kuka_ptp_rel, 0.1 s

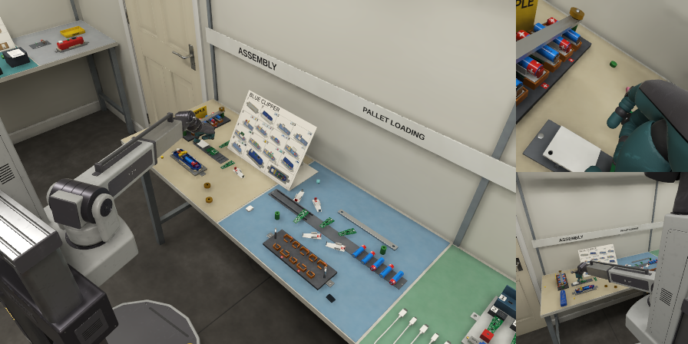R joints -17 80 201 -14 -43 39, 811 220 866, 4 17 -98, 98 -20 0, 24, tips 17 18 106, 16 78 105, 7 36 87, -9 32 78, -18 32 70. Torso joints 682. Base. Camera -373 -975 2065, 61 45 -65, 59 -81 -1

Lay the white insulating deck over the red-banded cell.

PTP_REL {A1 -0.24, A2 -0.47, A3 2.6, A4 -0.32, A5 0.40, A6 0.50}
